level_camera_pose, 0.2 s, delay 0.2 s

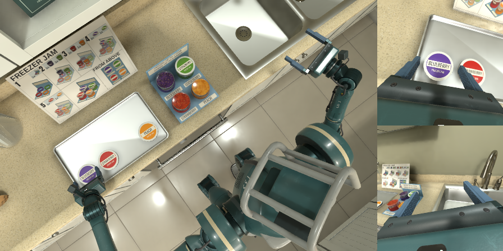R 396 945 441, -78 7 63, 61 -16 78, 110. L -415 1188 -24, -41 72 56, 81 0 59, 94. Base. Camera 1239, 0 99 16, 100 0 0
R599736360422507563561484578110 L396797244459572556581500559094 B500500500

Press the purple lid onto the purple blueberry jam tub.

L395804246459571557580500559094
